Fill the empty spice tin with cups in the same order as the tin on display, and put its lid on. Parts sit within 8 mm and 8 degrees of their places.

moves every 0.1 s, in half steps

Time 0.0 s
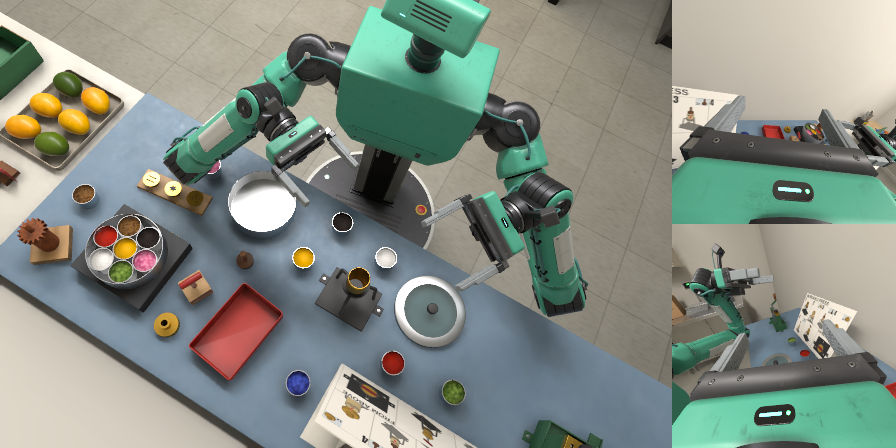C567 R515695351566507425425503434110e428769403 L558683314413508450450472582110e652756320

R500498503 L500498503
B497498498
B489493494
B477486488
B466479483
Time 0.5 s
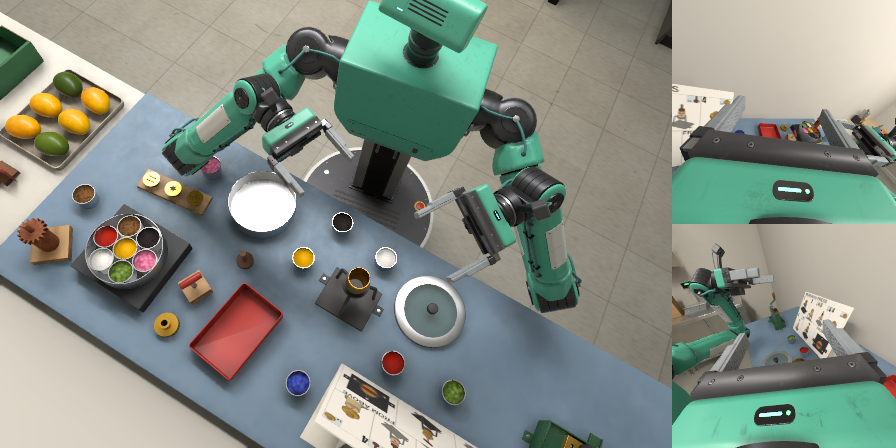C567 R511695358564507423423503436110e426768410 L554684320412508453453472583110e649756324

B457474478
B450470475
B446468472
B445467471
B446468472
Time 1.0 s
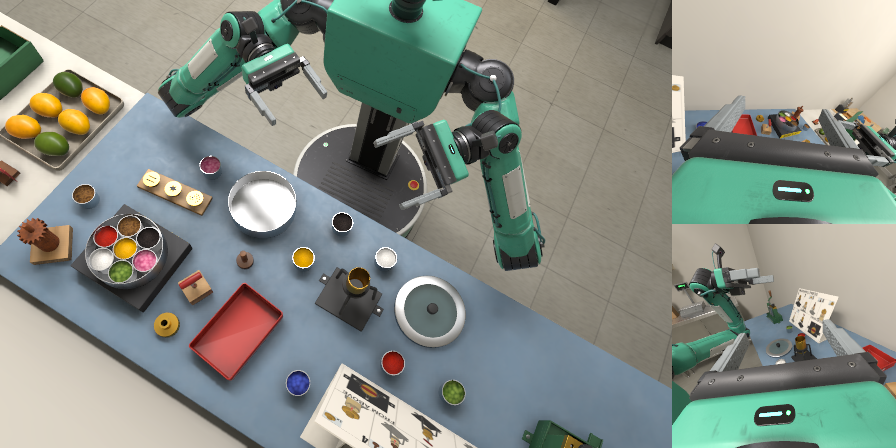C567 R497695396556507418417503444110e418768454 L536683355408508461461472588110e631756347

B449470474
B456474477
B465478481
B475484486
B486491492
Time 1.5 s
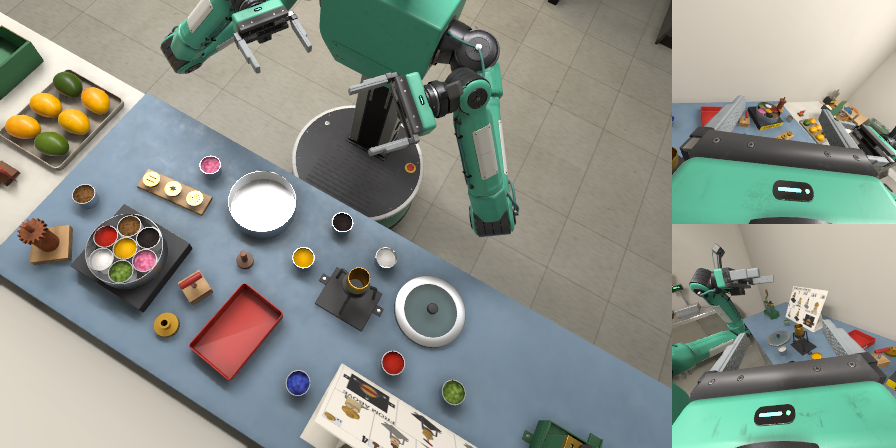C567 R488695424550506414414503450110e414769490 L524683379406508468467472590110e619756367

hold
hold
hold
hold
hold
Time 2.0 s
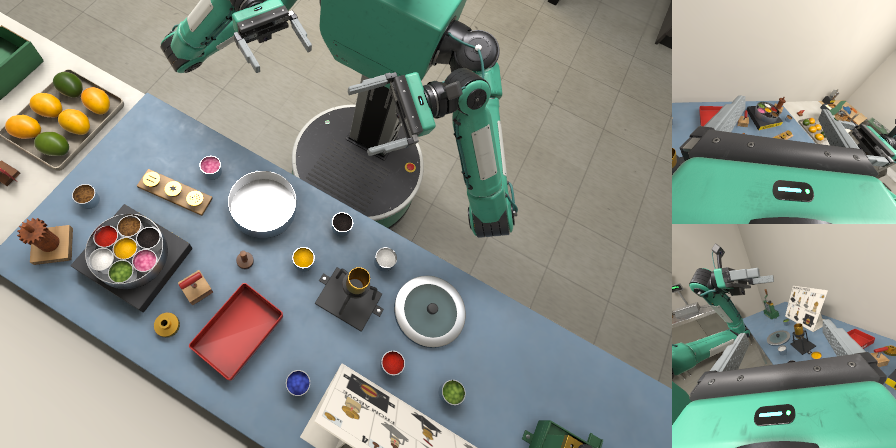C567 R489695423550507414414503450110e414769492 L525684379406508468467472590110e618756368

hold
hold
hold
R515520487505502504460 L515514481500498497460
R530544471509504507460 L529532459501494493460
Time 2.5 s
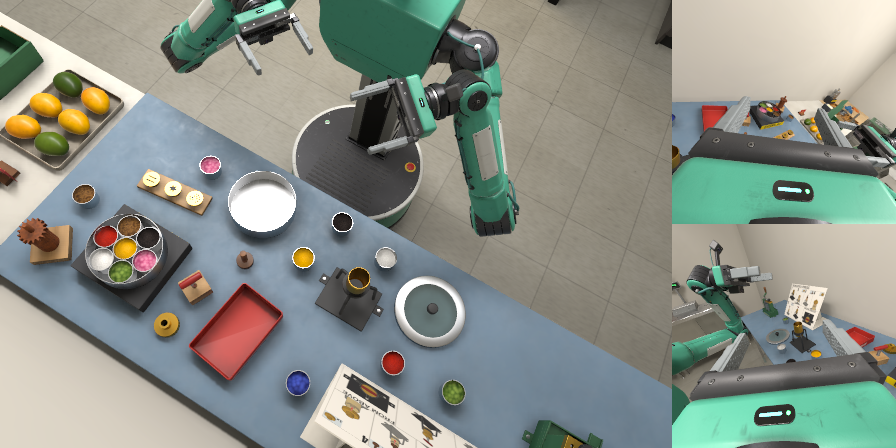C567 R490698422549509414413502451100e414769491 L526685377406509467466473590086e620757368

R546566454515508509460 L543548438502492491460
R550578445519510512460 L550556425501490488460
R551584444522512514460 L553560419504488485466
R550584445526512515472 L551560421503486482500
R549586447529514515500 L553560422503486482500
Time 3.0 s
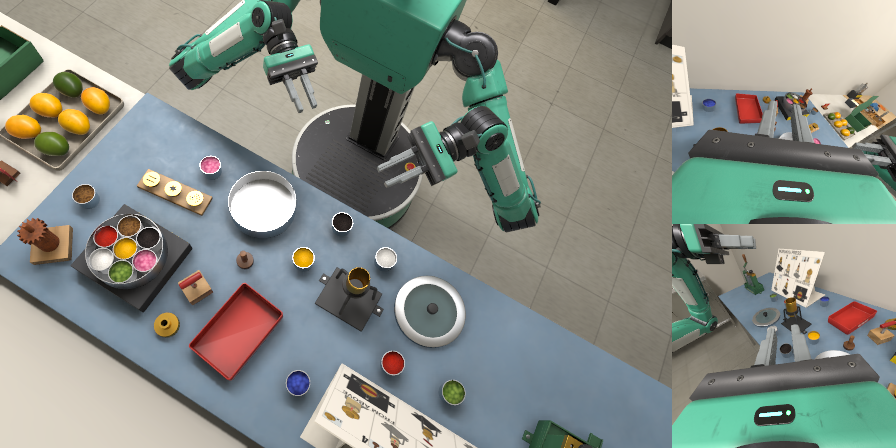C567 R504720407539532413409500459022e421769478 L539701356412522458453475585022e638764376

R549586447531514516500 L553562422505484484500
R549586447531514516500 L553562419506482482500
R548586448532514515500 L551562421508482481500
R546588450533516513500 L553560422508482481500
R548588451533516513500 L553562422508482481500
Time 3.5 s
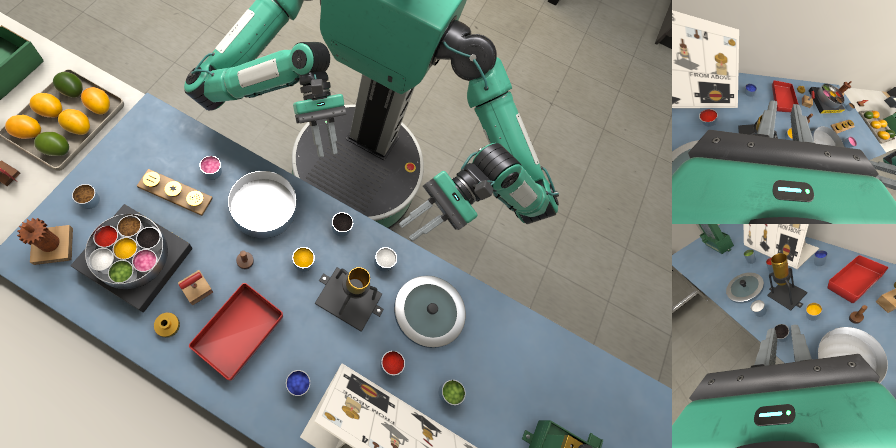C567 R515741394523557421404498471022e434768461 L552716337423537448439479576022e653766383

R548586451534516511500 L554560420510480480500
R547588453533514510500e548478448 L553560422512480481500
R548588454531514509500e535458451 L554560423512480481500
R547586456527514508500e538460454 L553562425512480481500
R546584454525512507500e553488460 L554560423513480483500
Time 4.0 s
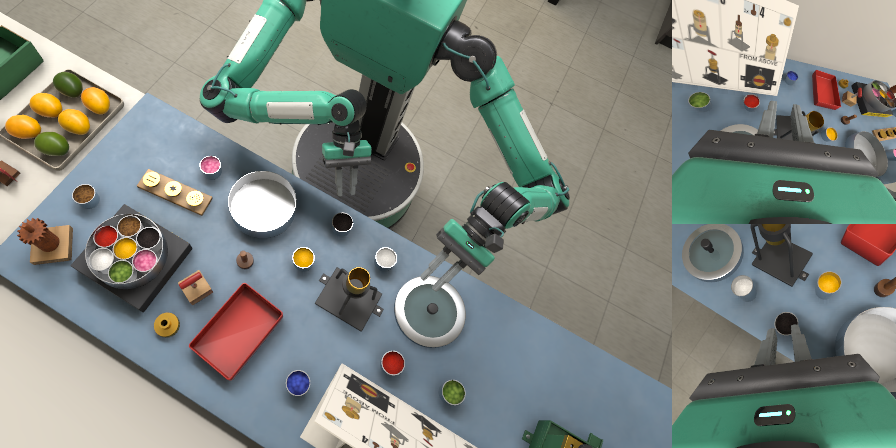C567 R529767379505580440401494484022e447761447 L568735314442556441422484561022e659763386

R544582456522510504500e561506467 L554562423513480483500
R539570462516508502500e557514476 L554560423515480484500
R530552471510504500500 L552562426515480484500
R517526485 L551560428514480485500
L552562429515480487500
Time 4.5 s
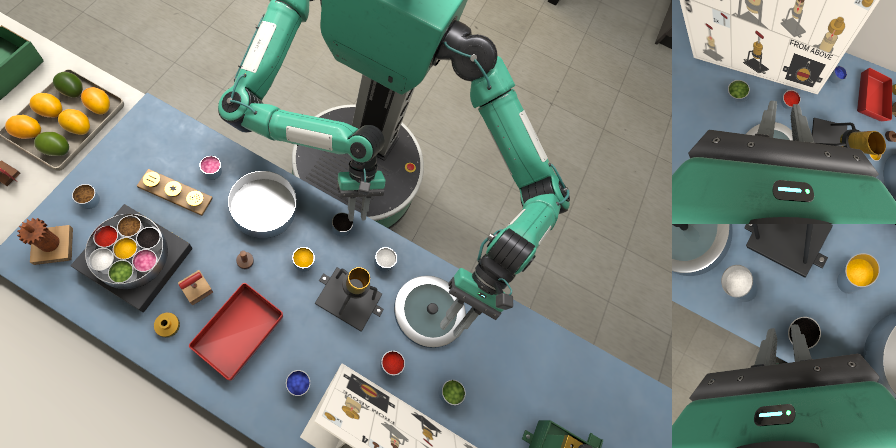C567 R537782371500586450401494488022e459763441 L582753293461571442411488544022e657762384

L552562429514480488500e471502482
L552564429514482488500e466504481
R500498503 L551566428513482490500
L551564428512484491500
L548564431512484491500
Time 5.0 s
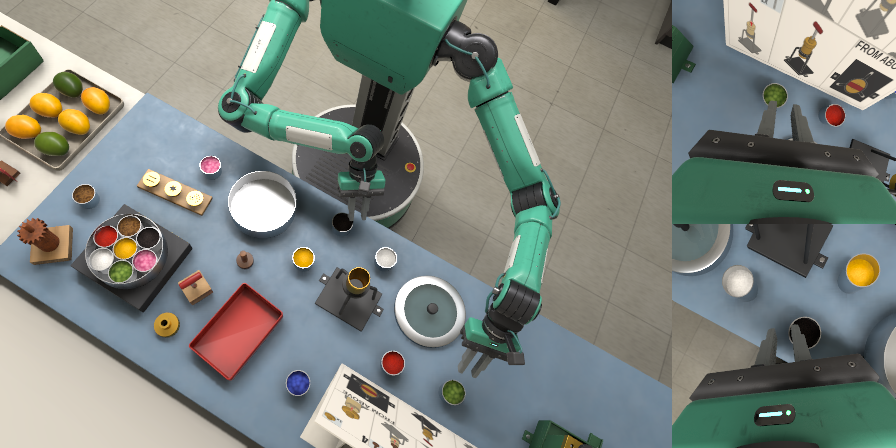C567 R537781371501586449401494488022e459764441 L596771274477582447405492529022e650761380

L546562434511486493500
L537552445508490496500
L529538459504494498500
L514518478
hold
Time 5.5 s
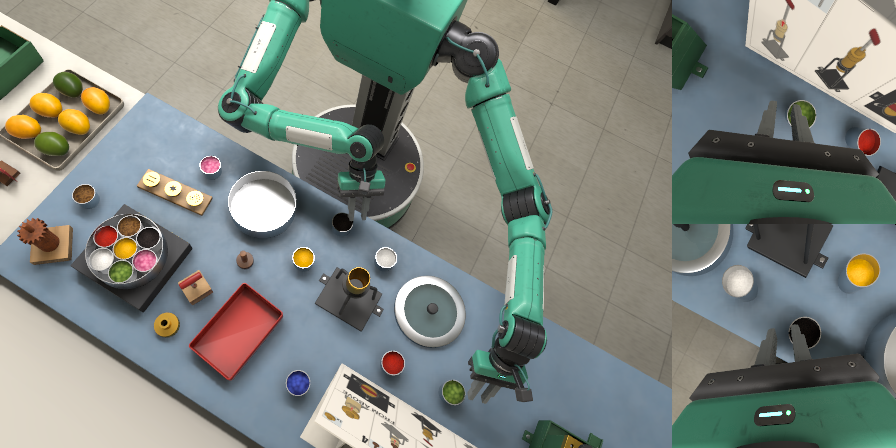C567 R537781371501586449401494488022e459764441 L604782262483585451403493522022e642759375

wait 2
L500496503
hold
L499494504
R499496504 L499492504
hold
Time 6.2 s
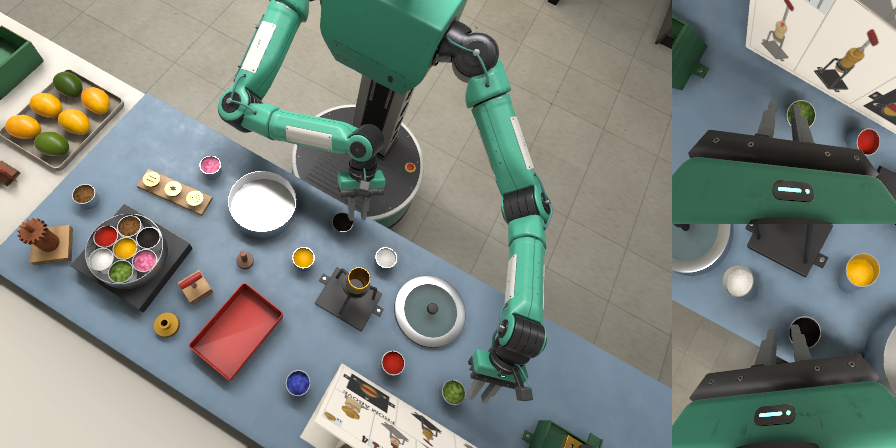C567 R537781371501586449401494488022e459764441 L604781263483585450403493522022e642759375

hold
hold
R492518504
R486536505499502502500
R488542506
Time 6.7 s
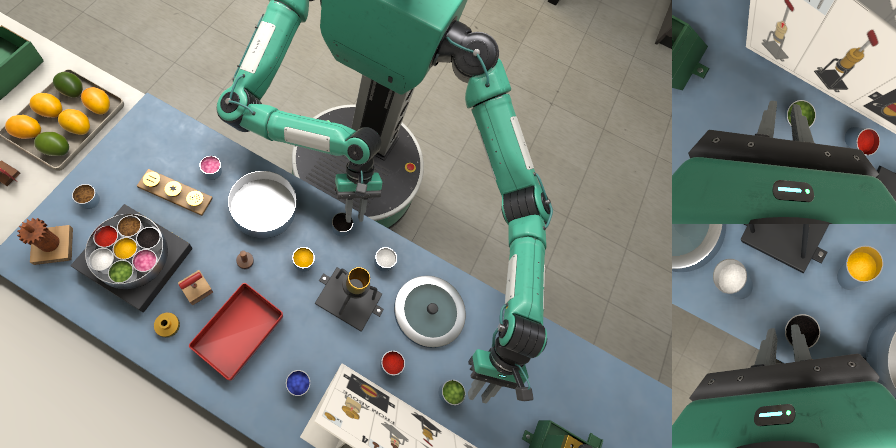C567 R535786372500586449401493489022e458765443 L604781263483585450403493522022e642759375

R494536505
R498522503
R500510503
R500500503
hold
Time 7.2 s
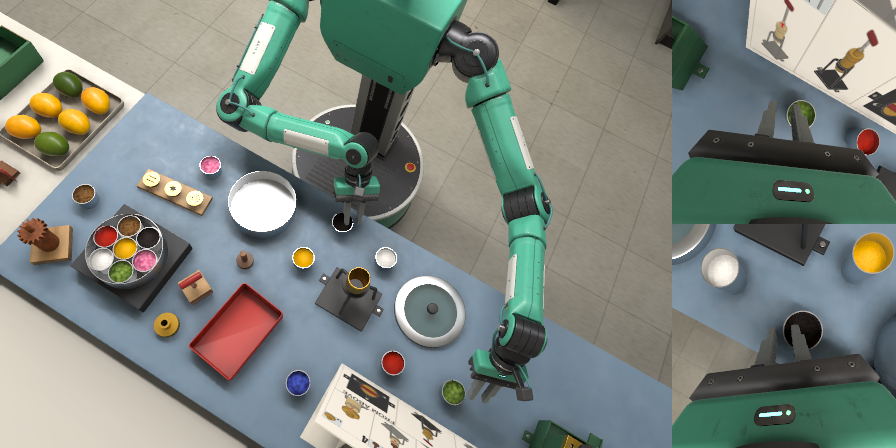C567 R535791372500586449401493489022e457768444 L604781263483585450403493522022e642759375

R499496502500500500478
hold
R500498503
hold
R499494504
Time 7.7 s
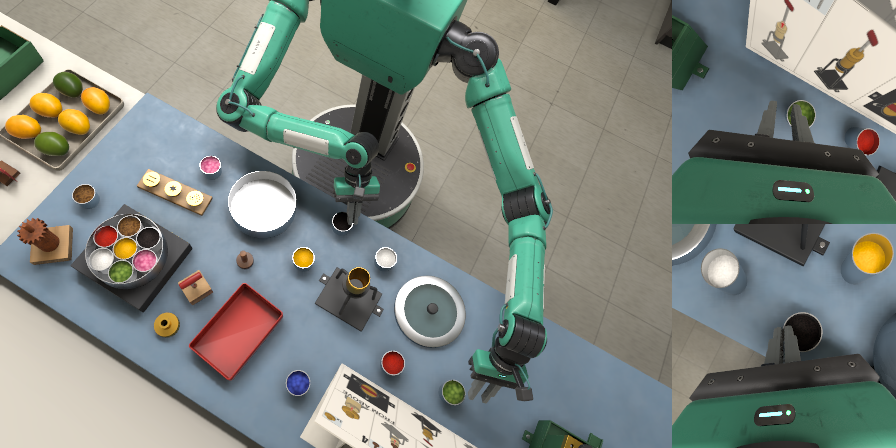C567 R535791372500586449401493489003e457768444 L604781263483585450403493522022e642759375

R498472503
R496444502
R479424504 L499496504
R456418504500504500500
R427434506500510500500
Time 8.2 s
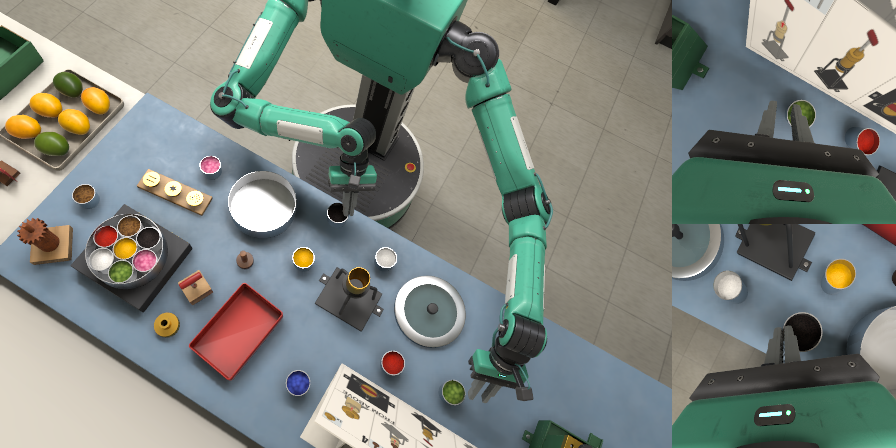C567 R529775372499586449401494491003e454761443 L604781263483585450403493522022e643759375

R405458508500512500500
R394482506500514500500
R391494507499514502500
R393502508499514502500
R394502509500516500500e446510550
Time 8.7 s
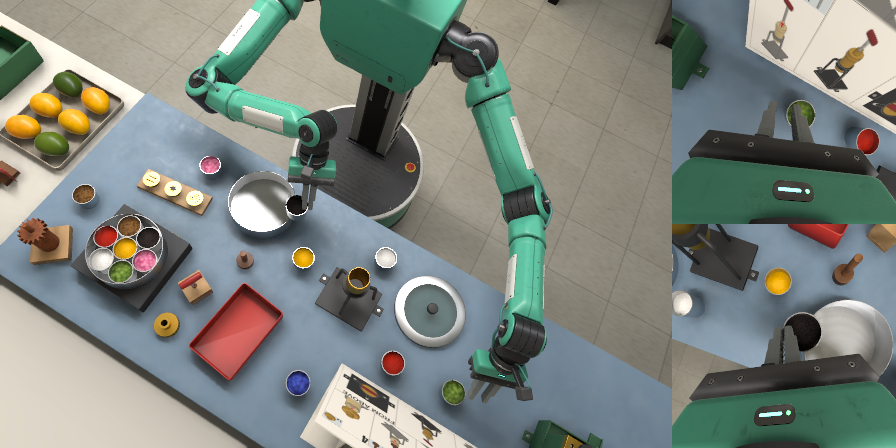C567 R501772373493586450400493503003e438759452 L604781263483585450403493522022e643759375

R393504508500516500500
R393506508500514500500
R395506507500514500500
R400506508499512502500
R415506508499508502500
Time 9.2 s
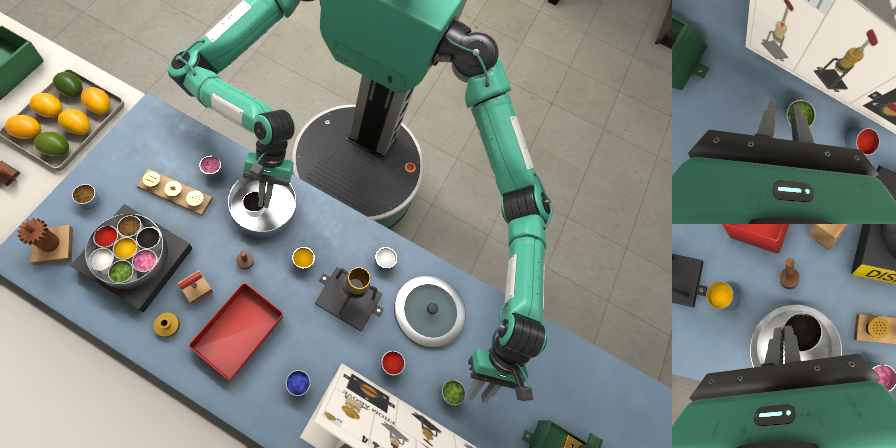C567 R476774374487586451401494515003e425760466 L604781263483585450403493522022e643759375

R435504505
R465500503500502500500
hold
hold
hold
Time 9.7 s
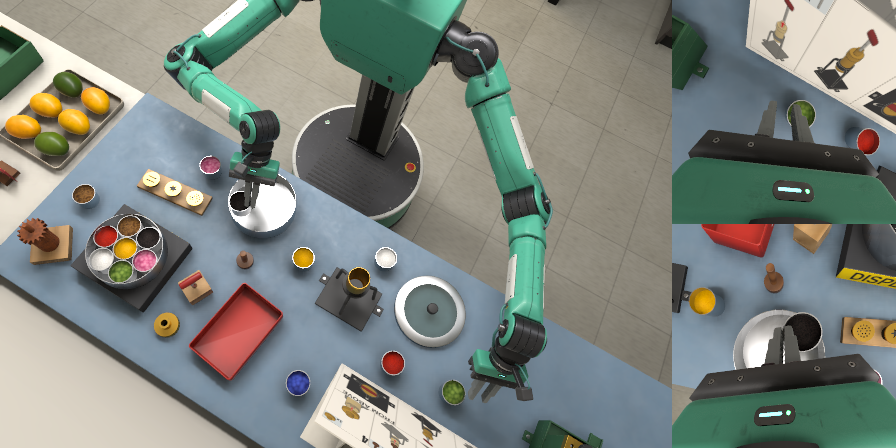C567 R468774375486586451402494517003e421760471 L604781263483585450403493522022e643759375

R500520503
R500542503
R499554504
R500550503
R500544503
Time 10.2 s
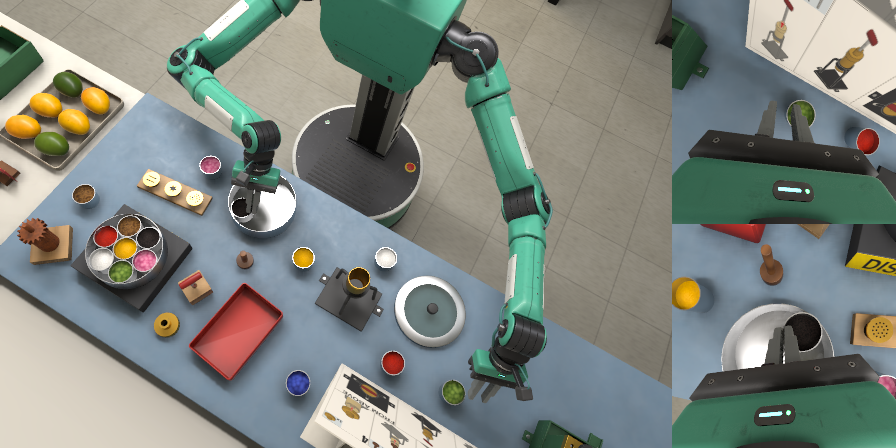C567 R468786375486586451402493517003e422765473 L604781263483585450403493522022e643759375

R499532502
R498518503
R499506502500498500510
R500500503500498500507
R500500503500500500500
